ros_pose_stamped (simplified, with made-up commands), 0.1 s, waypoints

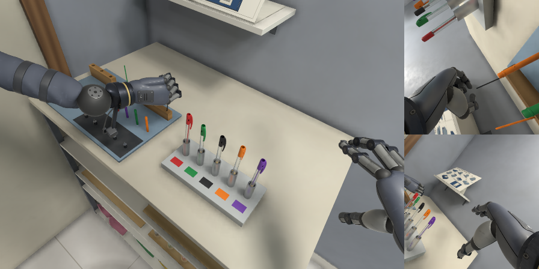R 537 -257 240, 54 48 -68, 51 46 73, 96, tips 15 -12 123, 21 106 124, 4 106 125, -13 107 122, -28 104 102. L 638 231 134, 91 36 -19, -37 93 0, 5, tips 18 -33 107, 18 -62 108, 7 -43 74, -10 -40 66, -21 -39 59. Base. Camera 214 -182 553, 58 38 -72, 61 -79 8
right_pose: {position: {x: 0.5367, y: -0.2572, z: 0.2400}, orientation: {x: 0.376, y: 0.837, z: 0.362, w: 0.163}}
right_gripper: {position: 0.0960}
right_thumb: {thumb_x: 0.0150, thumb_y: -0.0121, thumb_z: 0.1231}
right_index: {index_x: 0.0211, index_y: 0.1057, index_z: 0.1242}
right_middle: {middle_x: 0.0040, middle_y: 0.1064, middle_z: 0.1253}
right_ring: {ring_x: -0.0125, ring_y: 0.1067, ring_z: 0.1216}
right_little: {little_x: -0.0282, little_y: 0.1044, little_z: 0.1022}
left_pose: {position: {x: 0.6380, y: 0.2307, z: 0.1336}, orientation: {x: -0.147, y: 0.758, z: 0.120, w: 0.625}}
left_gripper: {position: 0.0049}
left_thumb: {thumb_x: 0.0177, thumb_y: -0.0326, thumb_z: 0.1068}
left_index: {index_x: 0.0180, index_y: -0.0618, index_z: 0.1082}
left_middle: {middle_x: 0.0066, middle_y: -0.0433, middle_z: 0.0744}
left_ring: {ring_x: -0.0100, ring_y: -0.0399, ring_z: 0.0658}
left_little: {little_x: -0.0208, little_y: -0.0394, little_z: 0.0593}
base: {forward: 0.0000, left: 0.0000, turn_left: 0.000}

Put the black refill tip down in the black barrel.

right_pose: {position: {x: 0.5369, y: -0.2577, z: 0.2395}, orientation: {x: 0.375, y: 0.837, z: 0.364, w: 0.165}}
right_thumb: {thumb_x: 0.0149, thumb_y: -0.0120, thumb_z: 0.1231}
right_index: {index_x: 0.0211, index_y: 0.1056, index_z: 0.1243}
right_middle: {middle_x: 0.0039, middle_y: 0.1063, middle_z: 0.1253}
right_ring: {ring_x: -0.0126, ring_y: 0.1067, ring_z: 0.1216}
right_little: {little_x: -0.0282, little_y: 0.1043, little_z: 0.1022}
left_pose: {position: {x: 0.6413, y: 0.2272, z: 0.1191}, orientation: {x: -0.145, y: 0.758, z: 0.122, w: 0.624}}
left_gripper: {position: 0.0040}
left_thumb: {thumb_x: 0.0177, thumb_y: -0.0335, thumb_z: 0.1060}
left_index: {index_x: 0.0180, index_y: -0.0616, index_z: 0.1082}
left_middle: {middle_x: 0.0065, middle_y: -0.0432, middle_z: 0.0744}
left_ring: {ring_x: -0.0101, ring_y: -0.0398, ring_z: 0.0657}
left_little: {little_x: -0.0206, little_y: -0.0396, little_z: 0.0588}
base: {forward: -0.0002, left: 0.0001, turn_left: 0.000}
